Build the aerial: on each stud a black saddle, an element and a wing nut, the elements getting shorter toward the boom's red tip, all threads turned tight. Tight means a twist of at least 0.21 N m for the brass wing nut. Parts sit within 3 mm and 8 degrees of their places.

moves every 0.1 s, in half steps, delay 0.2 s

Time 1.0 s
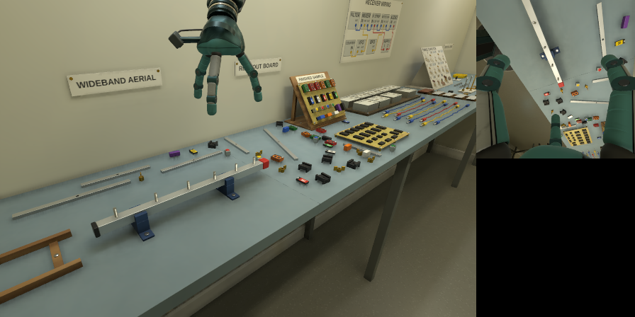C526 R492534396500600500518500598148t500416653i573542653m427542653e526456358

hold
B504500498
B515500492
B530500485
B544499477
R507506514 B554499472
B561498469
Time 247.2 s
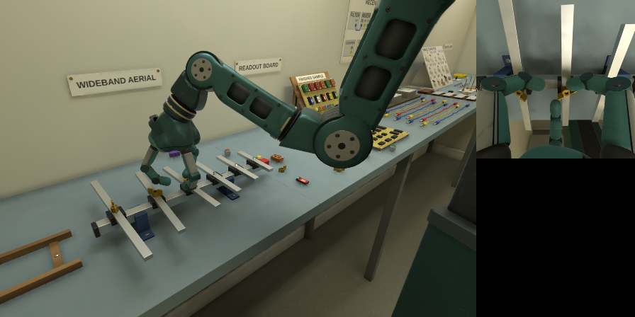C526 R471575371500600500598500518036t500473637i523513636m477513636e547541356

R506500529
R490500546
R485502546
R479500521
R471500491
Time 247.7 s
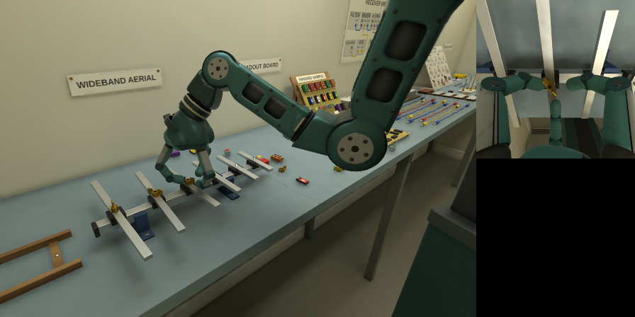C526 R477575373500600500598500518036t500474637i523513636m477513636e550542356

R467498471
R468498465
R489500471
R516502481m502499500
R529500489
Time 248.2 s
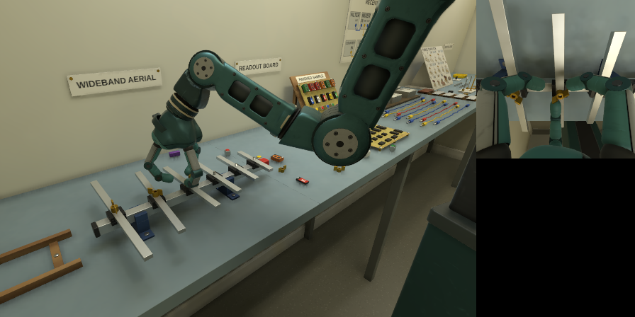C526 R470575375500600500598500518037t500473637i523513636m476514637e545540357

R525498494
R516500494
hold
Rm499500500
hold
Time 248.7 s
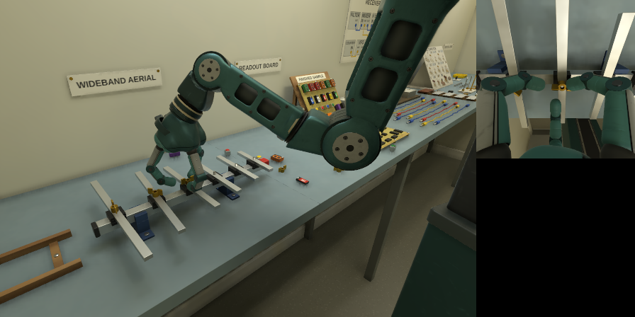C526 R473575371500600500598500518036t500474637i523513637m478513637e549541355

hold
R499500502
R492498503
R492484503i498499500
R498472504500502500500t500503500i497498500m503498500
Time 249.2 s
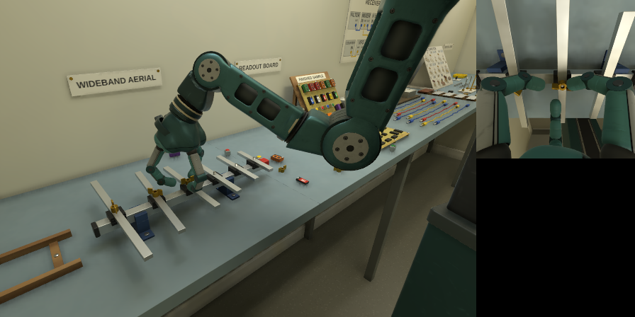C526 R473575371500600500598500518037t500474636i524514637m477513637e549541355

R515468516500510500500t500501500i499500500m501499500
R537474530500518500500t500503499i497498498m504498498
R560484546500528500500t500501500i498499500m502499500
R577494558500538500500t500500499i499499500m501499500
R584498565500542500500t500502499i497498499m503498499
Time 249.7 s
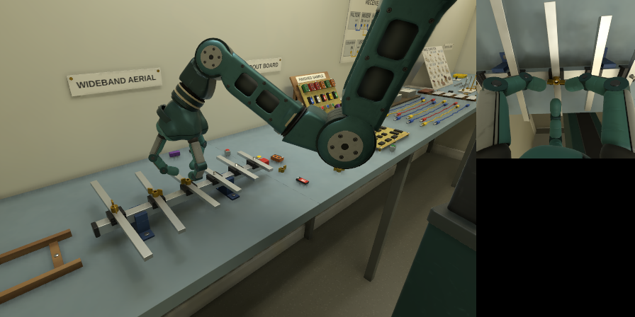C526 R475569374500600500599500512032t500476636i521512636m479512636e548541356

R583500567500542500500t500499500i500500501m501500500
R582500565501542498500t500502500i498499499m503498499
R582500565501542498500t500501501i500500501m500500501
R584500565501542498500t500501500i498499499m501499500
R585502568501542498500t500503499i495497498m504498498
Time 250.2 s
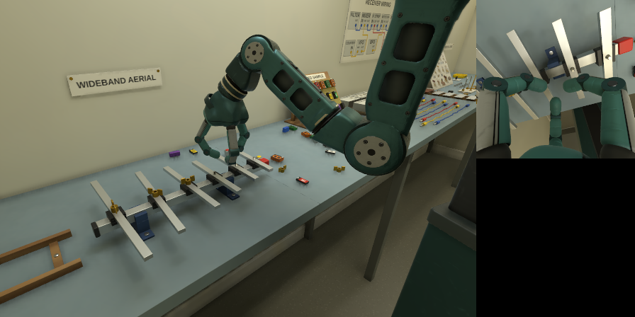C526 R496568390499600499597501476027t500477636i519511636m482510636e561543353

R584502565503542499500t500501500i500500501m499500500
R582504565503542499500t500500501i502501501m498501501
R579516563501540498500
R572534558501536498500
R557550544501526498500
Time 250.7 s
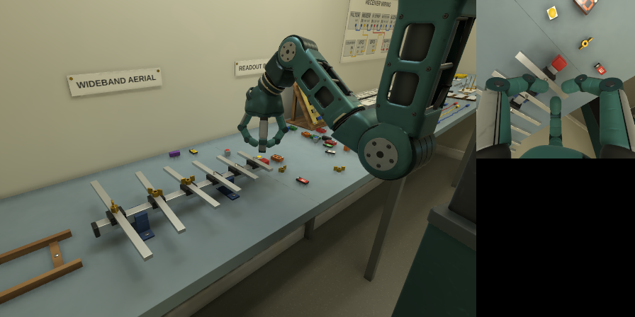C526 R518568406499600500581501441023t500479636i517510636m483510636e565543348

R539558531501518498500
R524550520501512498500
R515534511501508498500
R506516505
hold
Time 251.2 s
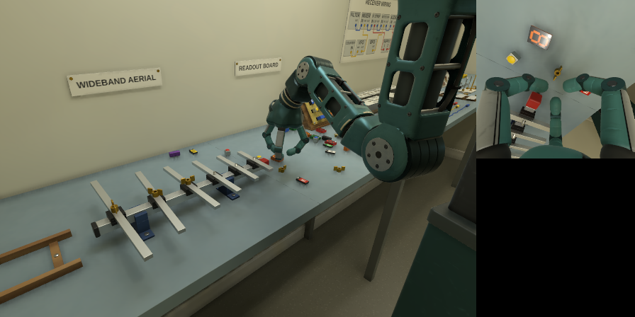C526 R531580417499600499566500425026t500479636i518511636m482511636e566543345

hold
hold
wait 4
R503514499500498500500
R503528497500496500500
R503538497
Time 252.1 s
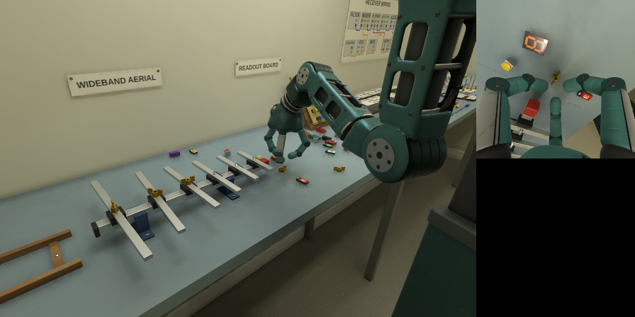C526 R532582417500600500565500424026t500479636i518511636m482511636e566543345

R501538498
R500532500
R500522500
R500514500
R500508500
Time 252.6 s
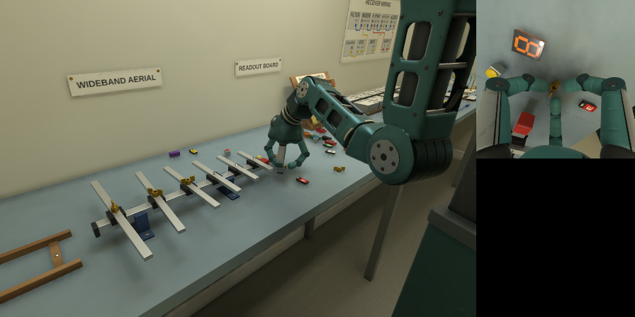C526 R533590417500600499566500425026t500479636i518511636m482511636e567542343

hold
hold
Rt500503500i498499500m502499500
Rt500505500i496498500m504498500
Rt500505500i496498500m504498500
Rt500504500i496498500m504498500
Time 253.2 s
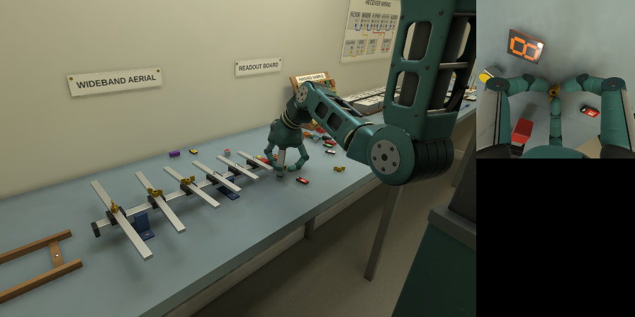C526 R533592417500600500566500425025t500479636i518510636m482510636e567542343

Rt500504500i496498500m504498500
Rt500504500i496498500m504498500
Rt500499500i499500500m504497500
Rm505497500
Rt500502499i498499499m501499499
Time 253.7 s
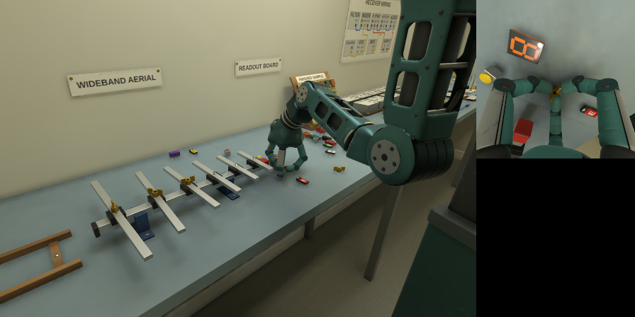C526 R533592417500600500566500425013t500486637i513507637m487507637e567542343

Rt500505497i495497497m502499497
Rt500506497m502498497
Rm503498497
R500498500i496497497
R500492500
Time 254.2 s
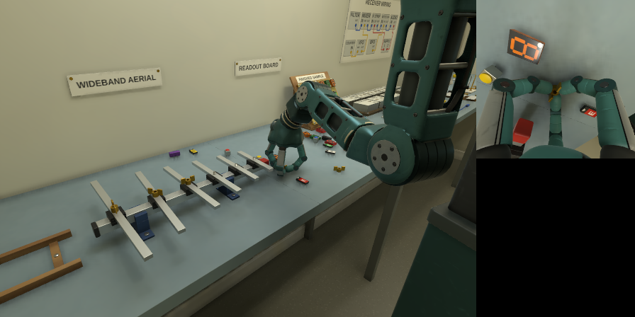C526 R533592417500600500566500425010t500486636i511507636m490506636e567542343

R500486500i496497497
R500476500
R500468500
R500458500i496497497m502498499
R500458500
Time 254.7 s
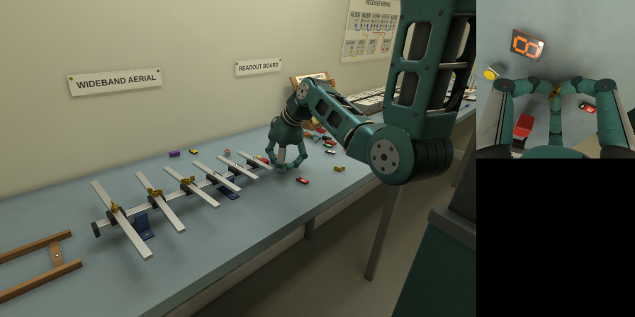C526 R533590417500600500566500425009t500486637i511507636m490506635e567542343

R500472500i497497497m502498499
Ri497497498m502498499
R500498500i497496498m502498499
Ri497496498m502498499
R498498499t500505497i497496497m501498498
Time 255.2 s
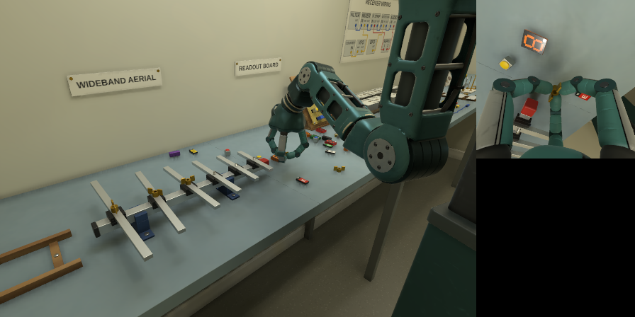C526 R533582417500600500566500425009t500486637i511507636m490506636e566543344

R494486495500494500500i497496497m501498498
R485470491500486500500i497496497m501498498
R473450483500476500500i497496498m501497499
R462438473500466500500i497496498m501497499
R446448460500450500500i497496498m501497500
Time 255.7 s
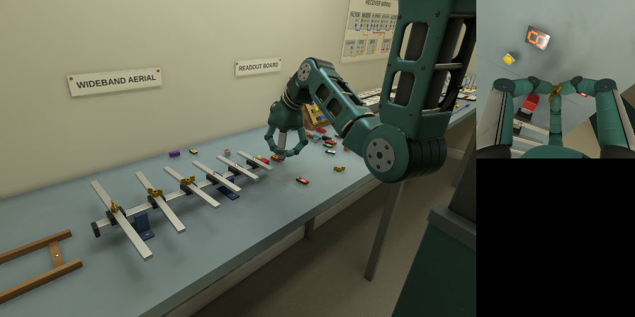C526 R531579416500600500569500428009t500486637i511506636m490506635e566543345

R429466449500436500500i496495497m502497499
R420484443500428500500t500506496i496495496m503496498
R417494442499426502500i495494496m503496497
R418500440497426503500i495494496m503496497
R418502440497426505500i495494496m503496497
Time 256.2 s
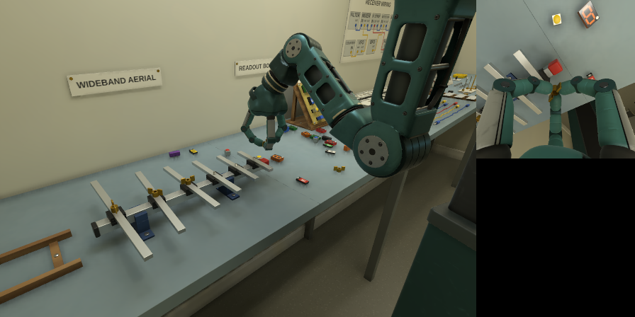C526 R516568406500600501595500467009t500486636i511506636m490506636e563543351

R418502440497426507500i495494496m502496498
R419504442497428507500i496494496m502496498
R431512453497438505500i496494496m502496498
R449524463497454505500i496494496m502496498
R471528478498472504500i496494496m502496498
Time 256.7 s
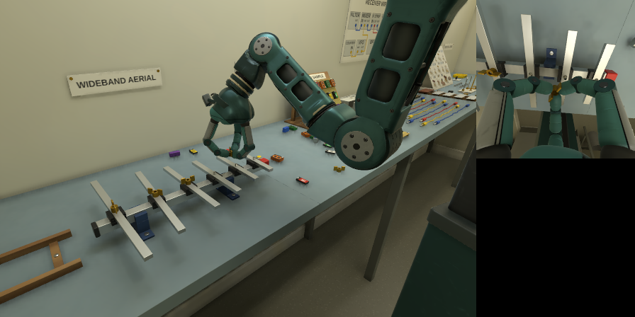C526 R495568390497600499595503532008t500486636i511506636m490506636e556542357

R486524491i496494496m502496498
R498514499i496494496m502496498
R502506501499500502500i496494496m502496498
Ri496494496m502496498
R500500500i496494496m501496498
